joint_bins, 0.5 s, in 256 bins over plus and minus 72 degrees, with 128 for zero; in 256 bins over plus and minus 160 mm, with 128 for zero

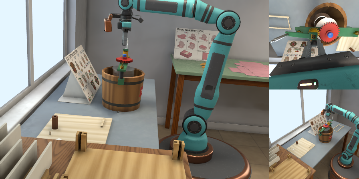R joints 3 -13 102 0 91 -25, 520 -25 356, -1 0 -100, -37 93 0, 21. Base. Camera 168 1664 645, 15 -94 -31, -98 -18 8

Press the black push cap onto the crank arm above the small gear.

129 126 130 128 127 127 0 128 128 128
